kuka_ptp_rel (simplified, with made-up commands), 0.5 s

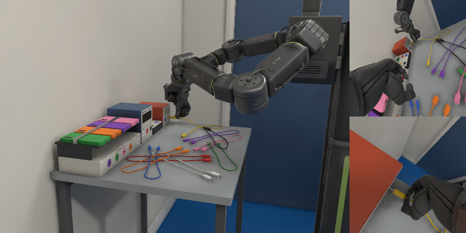R joints 80 18 -114 59 81 -70 146, 608 -162 845, 14 36 -92, -10 -92 -37, 0, tips 14 30 91, 16 45 92, 6 37 57, -9 35 50, -18 34 45. L joints 41 49 -40 106 72 -69 -15, 512 184 981, 0 0 -100, -59 81 0, 6, tips 15 -26 91, 15 -52 92, 5 -37 62, -8 -34 55, -18 -33 50. Torso joints 784. Base. Camera 174 1392 1255, 27 -93 -24, -96 -28 1

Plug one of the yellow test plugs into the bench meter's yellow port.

R: PTP_REL {A1 -0.61, A2 -1.33, A3 0.50, A4 -3.24, A5 0.49, A6 -0.01, A7 -1.93}
L: PTP_REL {A1 0.06, A2 -0.09, A3 -0.04, A4 -0.19, A5 0.02, A6 -0.01, A7 -0.10}
L: GRIP(6.0)
